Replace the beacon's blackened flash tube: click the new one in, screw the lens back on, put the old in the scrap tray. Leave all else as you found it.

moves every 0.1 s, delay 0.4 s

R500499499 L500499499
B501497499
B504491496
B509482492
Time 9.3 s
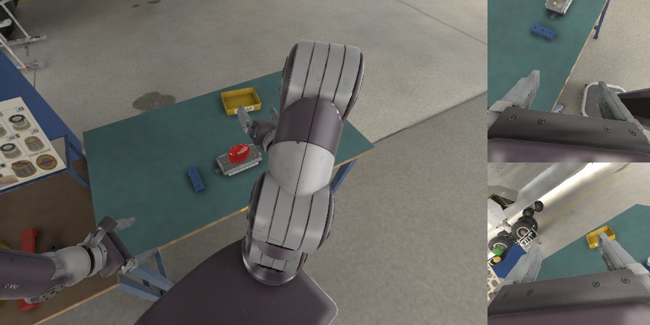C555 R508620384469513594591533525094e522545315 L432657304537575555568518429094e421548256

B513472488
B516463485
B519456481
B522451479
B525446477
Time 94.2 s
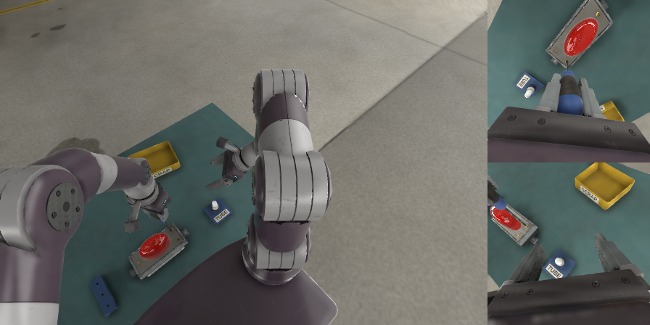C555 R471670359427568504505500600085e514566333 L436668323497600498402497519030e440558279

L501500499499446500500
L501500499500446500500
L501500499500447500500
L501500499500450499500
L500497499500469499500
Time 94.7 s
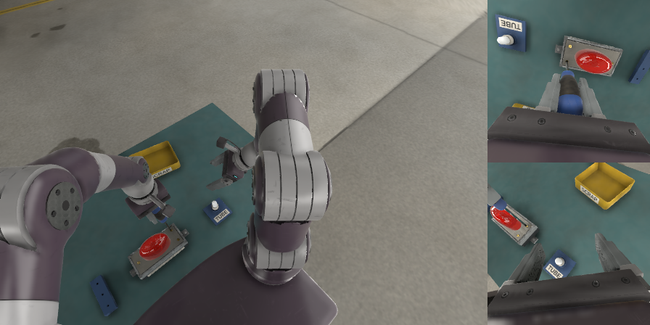C555 R471670359427568504505500600085e514566333 L437668323501600497434498425030e439558279

L500494498500489500500
hold
hold
hold
hold
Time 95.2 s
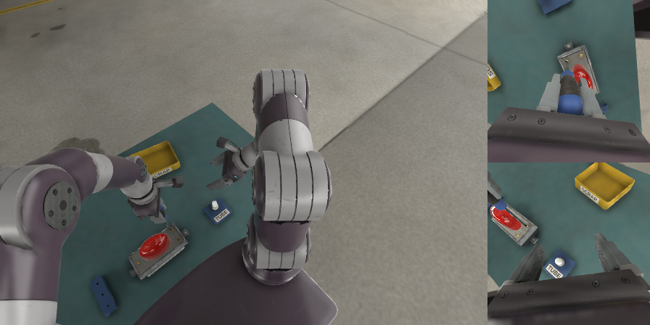C555 R471670359427568504505500600085e514566333 L438668323503600498516498401030e438558279

L499494498500508500500
L498490498501518500500
L493491497501531499500
L487493496501543499500
L482495496502549500500
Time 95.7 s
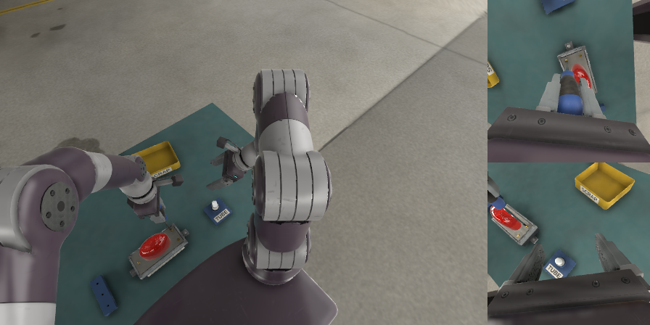C555 R471670359427568504505500600085e514566333 L438667323503600498517498402030e439557278

L478497495502551501500
L477499492502552501500
L478499489502553500500
L479499487502553500500
L480498486502552501500
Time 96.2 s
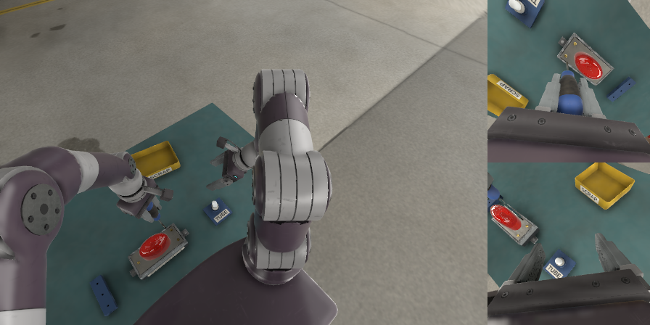C555 R471670359427568504505500600085e514566333 L432663322503600499454500411030e436555276

L481499486502552502500
L482499486501553502500
L483499486501553501500
L485499486501552501500
L488499484501552502500
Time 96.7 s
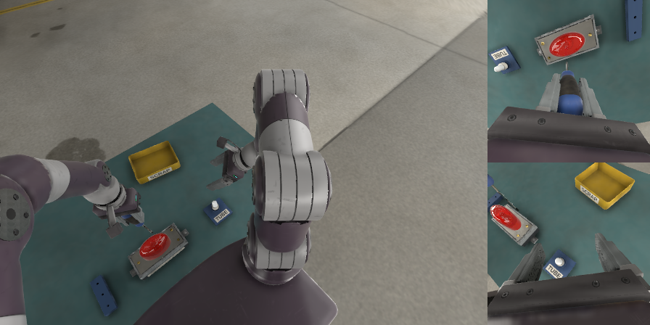C555 R471670359427568504505500600085e514566333 L420663317503600501401503490030e430553272

L491499483502553502500
L497500481501553502500
L501500481501552502500
L505499483501552502500
L507499484501552502500
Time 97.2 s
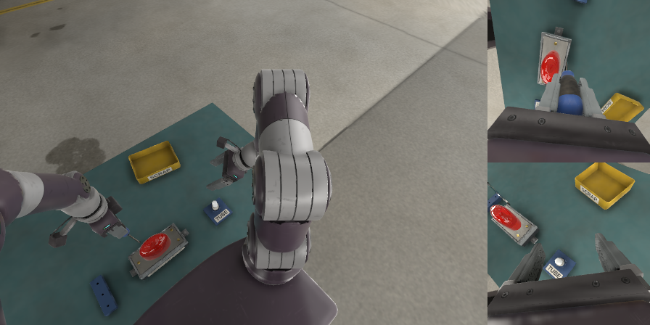C555 R471670359427568504505500600085e514566333 L412663310502600502438500578030e426552268

L508500486501551502500
L507501488500547502500
L505503493500536501500
L503504496500523500500
L501502498501511500500
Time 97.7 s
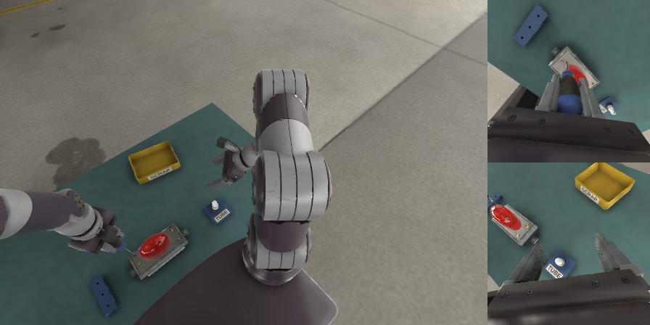C555 R471670359427568504505500600085e514566333 L412663301500600503533497594030e427549262

hold
hold
L499504499
L499508499
Re500500501 L499508499e499507502
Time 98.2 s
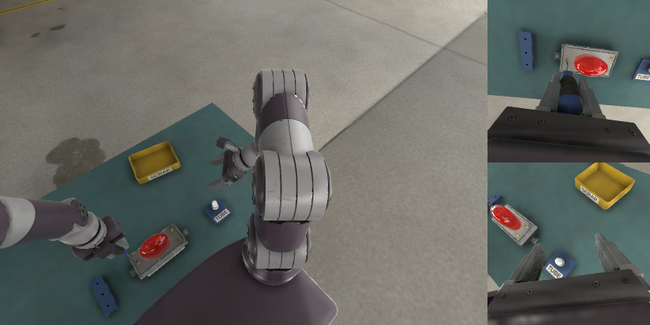C555 R471670359427568504505500600085e514566333 L415665298501600504579497561030e428549261

L500506499
L501504499
L500502499500496501500
L499502498501476501500
L498502498501454500500
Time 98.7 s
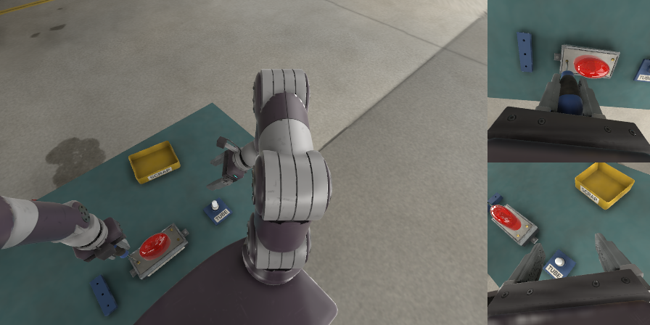C555 R471670359427568504505500600085e514565333 L414667298501600504579497561030e427550262

L498501498500445500500
L498501498500443500500
L498501497500442500500
L499501497500442501500
L500501497500443501500
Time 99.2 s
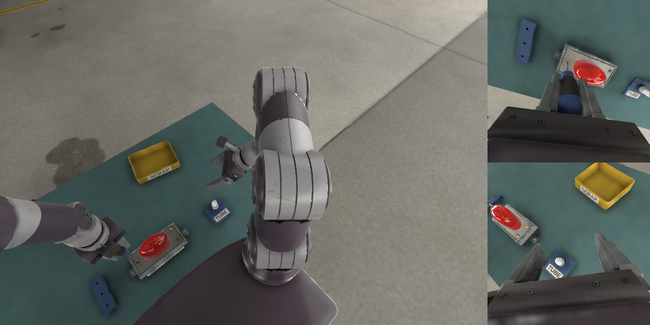C555 R471670359427568504505500600085e514565334 L414668298499600504553497585030e427551263

L500501497500443501500
L500501497501442500500
L500501497501442500500
L500501498500442500500
L500501498500442500500
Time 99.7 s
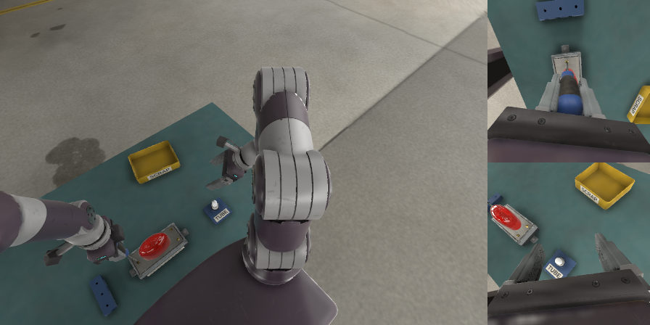C555 R471670359427568504505500600085e514565333 L414668297496600501450497586030e428551263

L501501498501442500500
L501501498501443500500
L501501499500443500500
L501501499500442500500
L501501499500442501500
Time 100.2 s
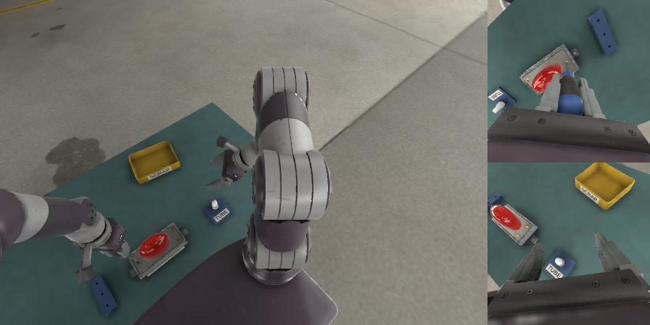C555 R471670359427568504505500600085e514565333 L414668297498600497400498495030e428552264

L501501499500442501500
L500501500500442500500
L499501500500443500500
L499501500500442500500
L500501499500446501500
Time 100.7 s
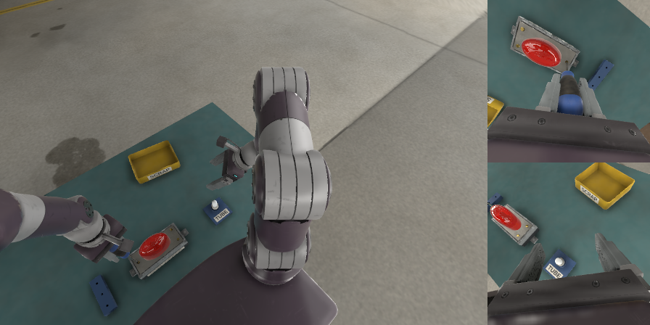C555 R471670359427568504505500600085e514565333 L415668297502600496458497409030e427552264

L500501499500466501500
hold
L499501498500498500500
hold
hold
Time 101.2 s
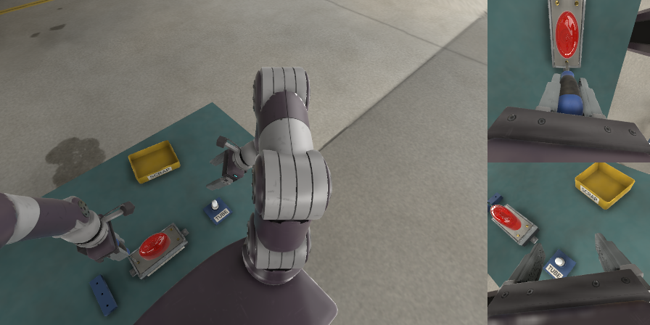C555 R471670359427568504505500600085e514565333 L415668298505600500559497420030e426552264

L500498498
L500495498500504500500
L500495497500524500500
L500497497500545500500
L500499497499555500500
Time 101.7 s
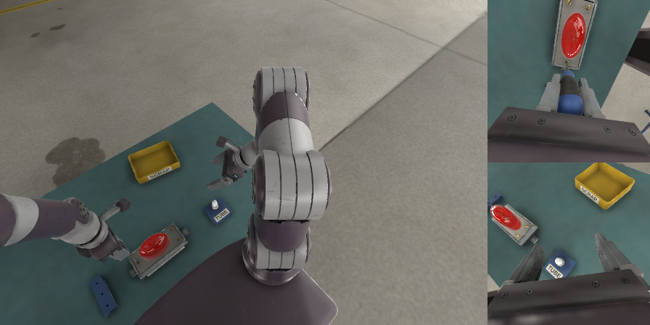C555 R471670359427568504505500600085e514565333 L415668298505600500568497426030e426552263

L500499498500557500500
L500499497500556500500
L499499497500556500500
L499499497500557500500
L499499498500557501500
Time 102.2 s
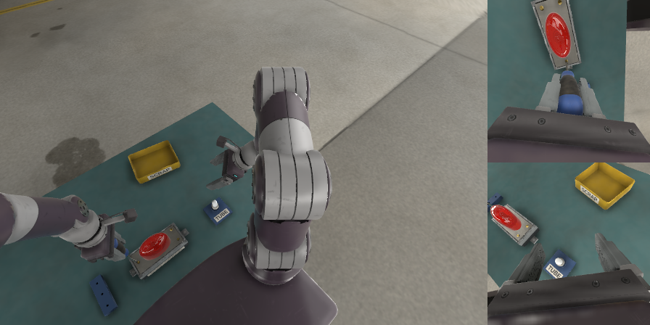C555 R471670359427568504505500600085e514565333 L415667297504600497516497401030e427551263

L499499498500557501500
L499499499500557500500
L498499499500557500500
L498500499499557500500
L499499499499557501500
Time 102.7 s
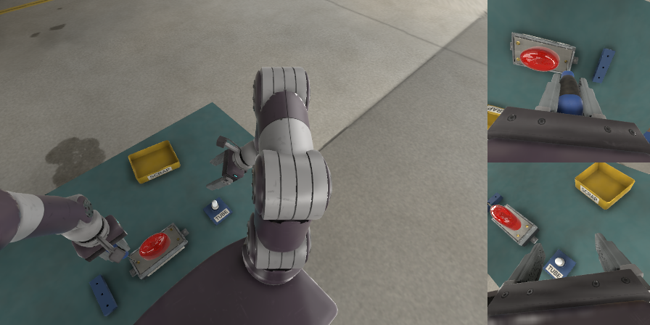C555 R471670359427568504505500600085e514565333 L415667296500600496420497440030e428551263

L499499500500556501500
L499499500500557500500
L500499500500557500500
L500499500500556500500
L500499500500556500500
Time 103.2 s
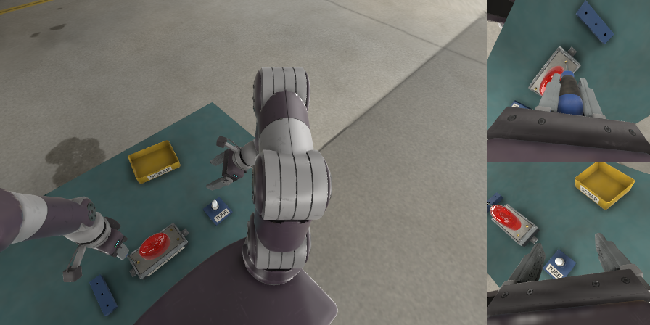C555 R471670359427568504505500600085e514565333 L414667296495600498410497543030e429550263

L500499500500557500500
L501499500500558500500
L502499500500557500500
L501500500500553500500
L501502499500533500500
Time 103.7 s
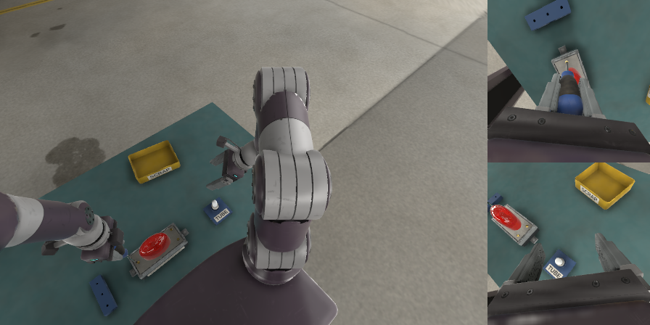C555 R471670359427568504505500600085e514565333 L414667297496600503495497600030e428549263

L500505498500512500500
L500503499
hold
hold
hold
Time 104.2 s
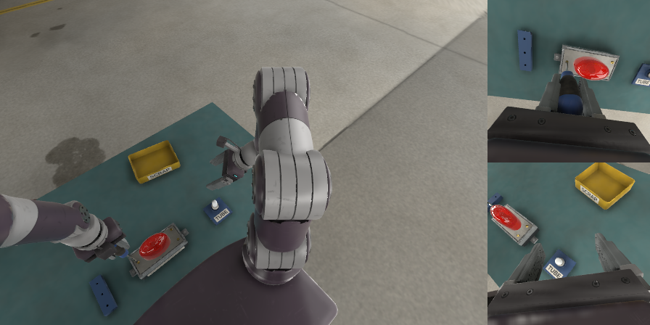C555 R471670359427568504505500600085e514565333 L414667298500600504578497563030e427549263

L499501498501476500500
L499501498500451500500
L499501498500443500500
L499501497500443500500
L499501497500442500500
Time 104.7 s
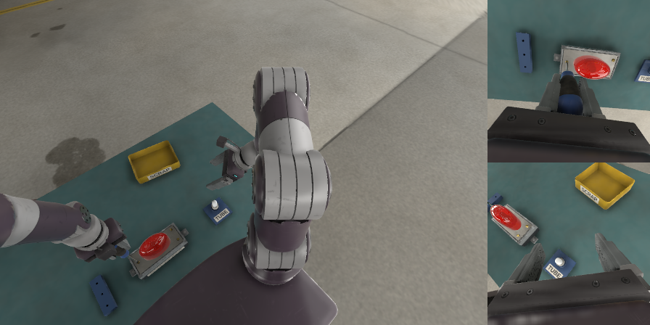C555 R471670359427568504505500600085e514565333 L414668298500600504579497561030e427550264

L499501497500442500500
L500501497500442500500
L500501497500442500500
L500501497501442500500
L500501497501442500500
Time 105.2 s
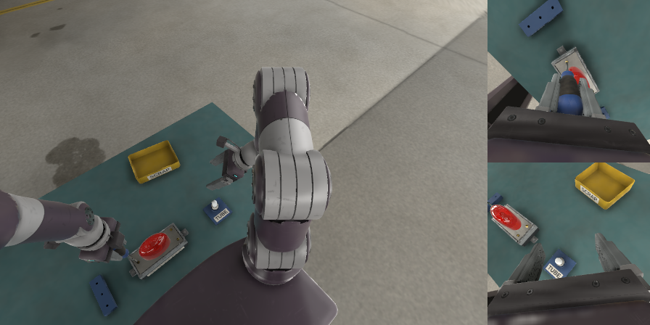C555 R471670359427568504505500600085e514565333 L414668297496600502490497600030e427550264

L500501498500442500500
L500501498500442500500
L501501498500442500500
L501501498500442500500
L501501498500442500500
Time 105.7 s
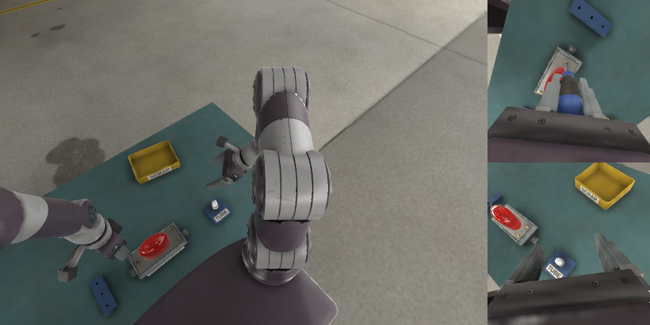C555 R471670359427568504505500600085e514565333 L414668297496600498407497538030e428550265

L501501498501441500500
L501501499500441501500
L501501499500442500500
L500501499500442500500
L500501499500442500500
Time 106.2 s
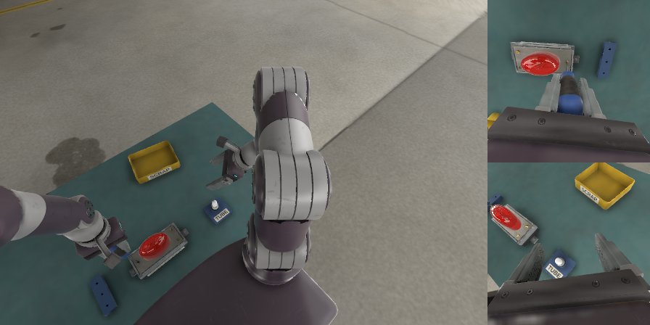C555 R471670359427568504505500600085e514565333 L415668297501600496424498436030e427551265

L500501500500442500500
L500500500500446500500
L500497499500466500500
L500495498500492501500
L501495498500522501500
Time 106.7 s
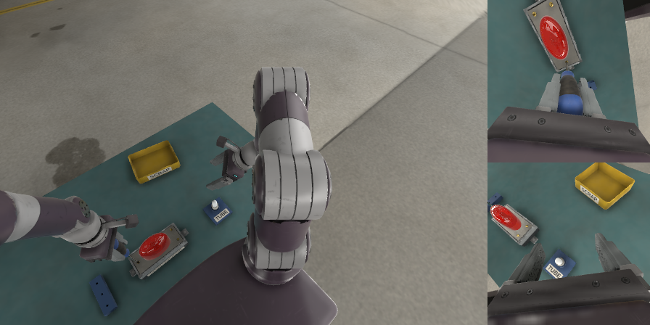C555 R471670359427568504505500600085e514565333 L415668297504600498523498403030e426551264

L501497497500546500500
L500499497499555500500
L499500497499556500500
L499499497500557500500
L499499497500557500500
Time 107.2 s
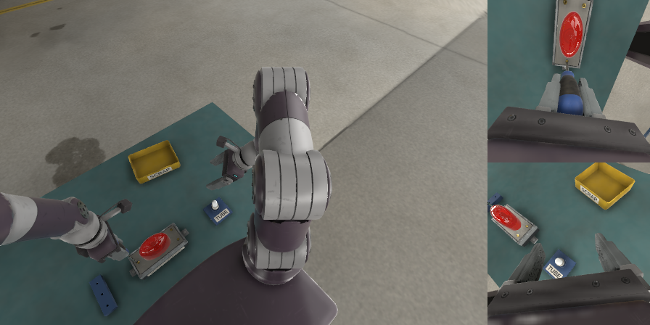C555 R471670359427568504505500600085e514565333 L416666297504600500556498417030e427550263

L499499498500557500500
L499499498500557500500
L499499498500557501500
L498499499500557501500
L498499499499557500500
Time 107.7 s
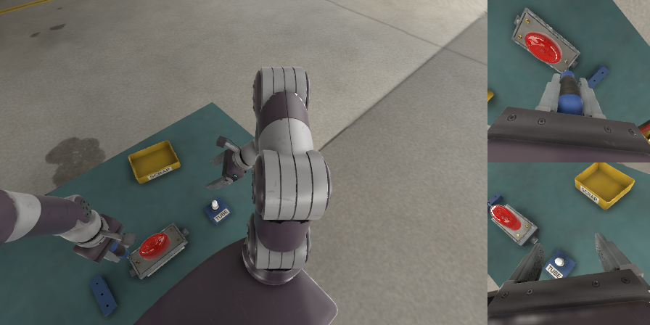C555 R471670359427568504505500600085e514565333 L415666296502600496453497412030e427550264

L499499499499557500500
L499499499500557500500
L499499500500557500500
L499499500500557500500
L499499500500557500500
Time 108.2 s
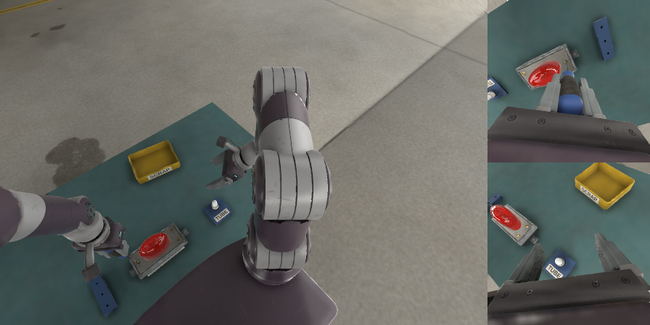C555 R471670359427568504505500600085e514565333 L414666296497600496400497501030e428550264

L500499500500557500500
L500499500500557500500
L501499500500557500500
L501499500500557500500
L501499500501557500500
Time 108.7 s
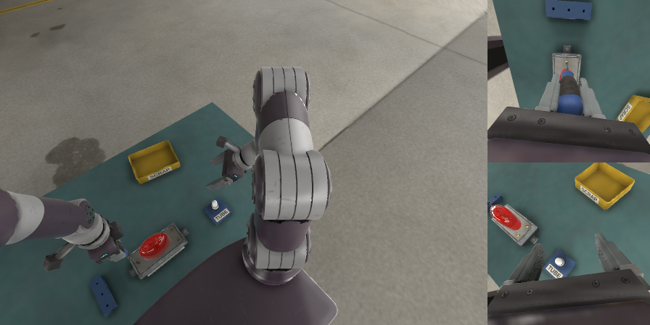C555 R471670359427568504505500600085e514565333 L414666297496600501454498589030e428549264

L501500500501553500500
L501502499500533500500
L501504499500512500500
L500503499
hold
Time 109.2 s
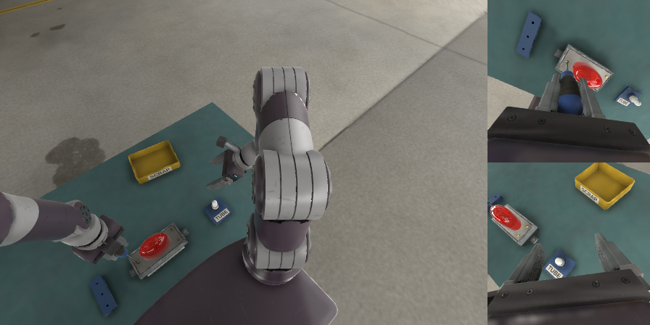C555 R471670359427568504505500600085e514565333 L414666298499600504557497582030e427548263

hold
L500500498500476501500
L499500497500452501500
L499500497501443500500
L499500497500443500500
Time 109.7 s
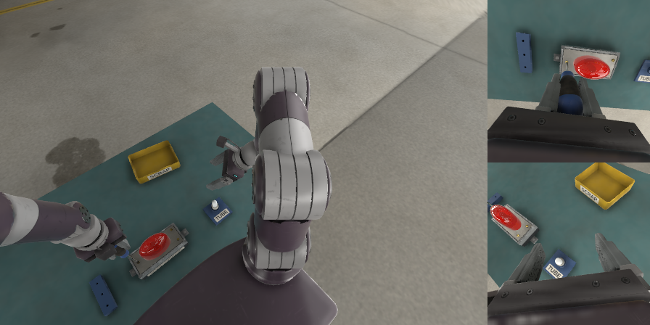C555 R471670359427568504505500600085e514565333 L414668298501600504579497561030e426549264

L499500497500443500500
L499500497500442500500
L499500497500443500500
L500500497501443500500
L500500497501443500500
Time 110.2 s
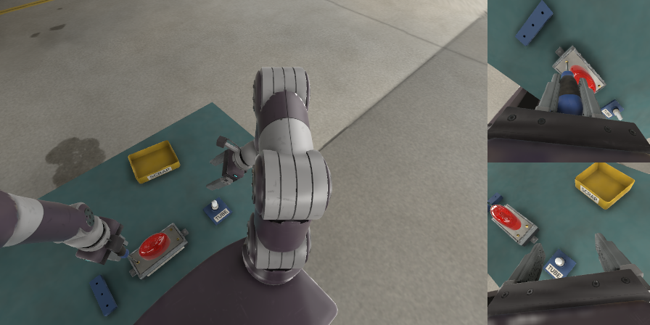C555 R471670359427568504505500600085e514565333 L414668298496600503512497599030e427549264

L500500497500443500500
L500500498500443500500
L501500498500443500500
L501500498500443500500
L501500498500442500500
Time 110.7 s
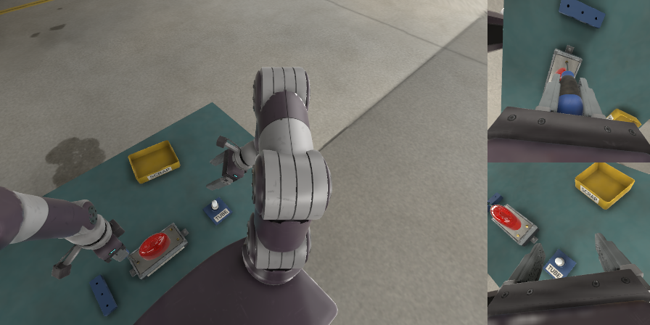C555 R471670359427568504505500600085e514565333 L414668297496600499417497556030e428550265

L501500498500442500500
L501500498500443500500
L501500498500443500500
L501500499500444500500
L501500499500444500500
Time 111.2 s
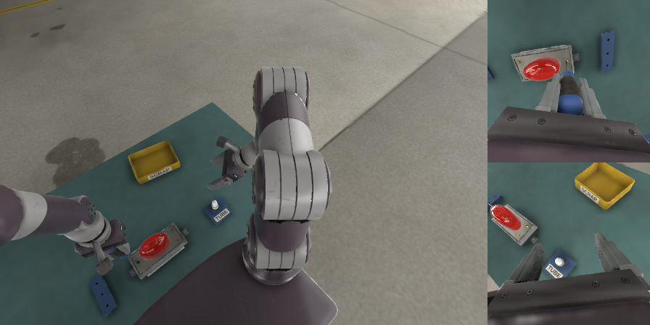C555 R471670359427568504505500600085e514565333 L415667297500600496412498452030e427551265

L500500499500443500500
L500500500499442500500
L500500500499447500500
L500497499500467500500
L500494498500493500500
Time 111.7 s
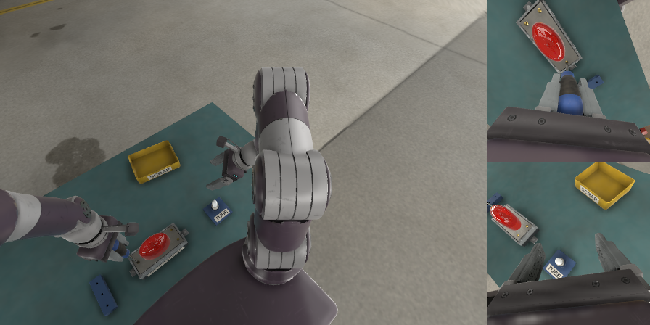C555 R471670359427568504505500600085e514565333 L415667297504600498501498400030e426551265

L500495497499523500500
L501497497500546500500
L501499498500555500500
L500499498500557500500
L499499497500557500500
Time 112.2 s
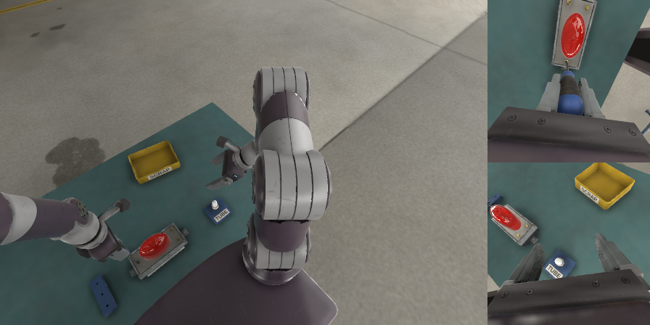C555 R471670359427568504505500600085e514565333 L416666297505600500566497425030e427550264

L499499497500557500500
L499499497500557500500
L499499498500557500500
L498499498500557501500
L498499498500556501500
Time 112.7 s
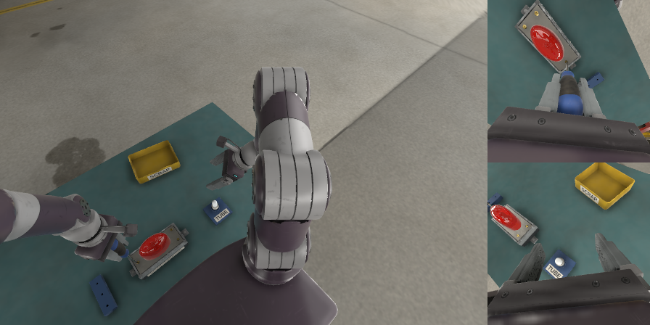C555 R471670359427568504505500600085e514565333 L415666297503600496473497404030e427550264

L499499498500556500500
L499499499500557500500
L498499500500557501500
L498499500500557501500
L499499500500557500500
